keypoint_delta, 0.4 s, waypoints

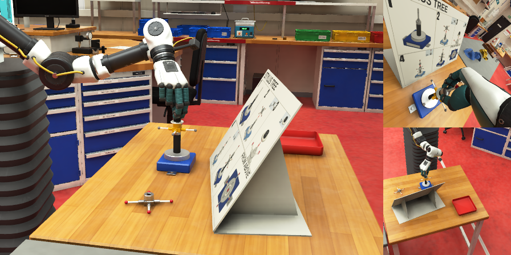R -35 285 1139, 0 100 1, 40 1 -92, 12, tips 17 34 124, 24 61 125, 6 61 125, -10 40 58, -21 40 53. Base. Camera 437, 0 28 96, 100 -2 0

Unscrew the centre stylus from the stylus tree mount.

R499500499494500475507499525t500524491i498489496m499490495r500501499l500501498 B500500500
